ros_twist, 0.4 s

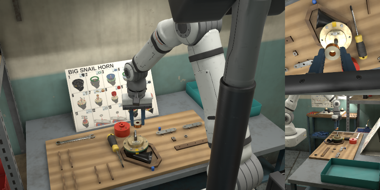R 511 116 1034, -1 0 -100, 25 97 0, 31. Base. Camera -400 420 1704, 82 -29 -50, -34 -94 -1

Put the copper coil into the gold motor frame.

twist: {linear: {x: 0.008, y: 0.016, z: -0.021}, angular: {x: -0.02, y: 0.00, z: -0.02}}
gripper: {position: 0.027}
cmd_vel: {linear: {x: 0.000, y: 0.000}, angular: {z: 0.000}}
